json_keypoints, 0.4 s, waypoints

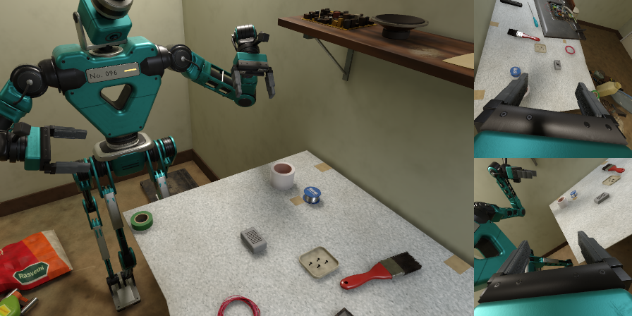R 341 -153 245, 3 94 -33, 90 -17 -39, 94. L 375 339 314, 75 -28 -60, -25 -96 14, 94. Camera 1145 -181 694, -72 43 -55, 51 86 1
{"right": {"points": [336.5, -266.3, 283.9, 289.1, -143.4, 267.1, 392.1, -162.6, 222.2]}, "left": {"points": [284.6, 372.3, 386.1, 360.7, 284.1, 322.2, 388.7, 393.5, 306.2]}}

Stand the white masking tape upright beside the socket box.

{"left": {"points": [316.4, 409.3, 248.0, 405.7, 346.6, 172.2, 409.3, 460.5, 168.1]}}
